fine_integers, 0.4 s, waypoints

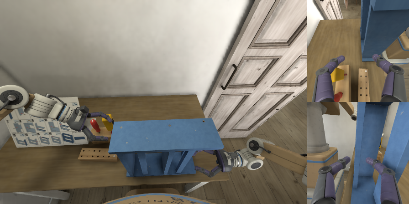R 250 -193 179, -1 100 1, 100 1 3, 39, tips 0 -27 146, 0 28 146. L 372 188 265, 0 -73 -68, -100 -1 1, 71, tips 0 46 146, 0 -42 147. Base. Camera 93 -3 744, 66 -2 -75, -4 -100 0
24999,-19262,17936,-11801,-12305,-12318,3870,0,-2750,14612,0,2781,14641,37172,18801,26486,17476,-17247,7535,7097,0,4569,14623,0,-4188,14686,0,0,0

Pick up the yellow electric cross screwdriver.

24988,-19302,17912,-11803,-12303,-12312,3853,0,-2747,14617,0,2802,14638,42778,20635,26770,20775,-20147,3193,6427,0,4038,14624,0,-3989,14682,0,0,-3
